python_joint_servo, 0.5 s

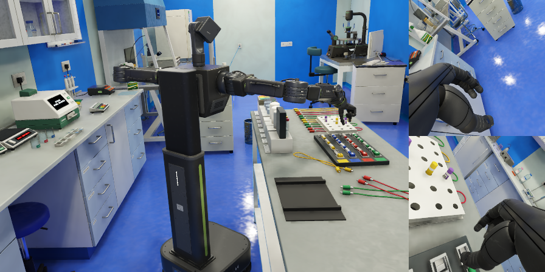R joints 103 96 -113 93 69 -39 21, 463 -595 91, 9 -11 -99, 96 -26 11, 23, tips 12 15 104, 13 64 105, 5 37 62, -8 33 55, -18 33 50. L joints 79 126 -87 133 57 -63 66, 281 532 135, 0 1 -100, -67 -74 0, 36, tips 13 -15 105, 20 -64 105, 6 -64 105, -8 -34 55, -18 -33 50. Torso joints 744. Base. Camera -1220 -1184 614, 69 64 -32, 66 -75 -6
right.servo_j([1.790, 1.677, -1.977, 1.616, 1.199, -0.674, 0.370])
right.gripper.move(0.023)
right.move_thumb(0.012, 0.015, 0.104)
right.move_index(0.013, 0.064, 0.105)
right.move_middle(0.005, 0.037, 0.062)
right.move_ring(-0.008, 0.033, 0.055)
right.move_little(-0.018, 0.033, 0.050)
left.servo_j([1.376, 2.198, -1.518, 2.323, 0.989, -1.091, 1.149])
left.gripper.move(0.036)
left.move_thumb(0.013, -0.015, 0.105)
left.move_index(0.020, -0.064, 0.105)
left.move_middle(0.006, -0.064, 0.105)
left.move_ring(-0.008, -0.034, 0.055)
left.move_little(-0.018, -0.033, 0.050)
torso.move(0.744)
base.move(0.000, 0.000, 0.000)

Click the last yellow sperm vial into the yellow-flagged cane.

right.servo_j([1.784, 1.236, -2.062, 1.462, 1.083, -0.698, 0.322])
right.gripper.move(0.024)
right.move_thumb(0.012, 0.014, 0.104)
right.move_index(0.012, 0.064, 0.105)
right.move_little(-0.018, 0.032, 0.049)
left.servo_j([1.388, 2.197, -1.525, 2.322, 0.988, -1.096, 1.144])
